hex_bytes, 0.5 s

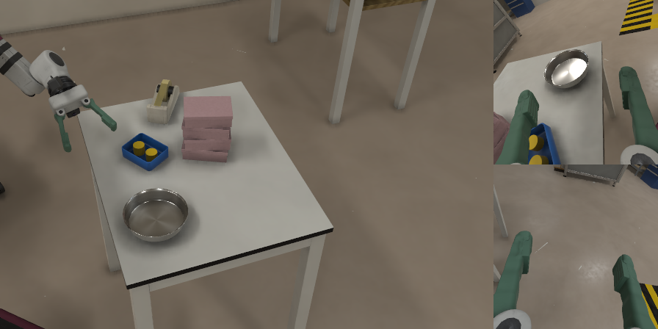R -402 936 361, 93 37 3, 4 -2 -100, 100. L -319 915 1042, 56 37 -74, -82 11 -57, 100. Camera 1071, 3 69 72, 100 -5 0

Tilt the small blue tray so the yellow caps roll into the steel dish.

80080080080080080000068040F7989685C3669000
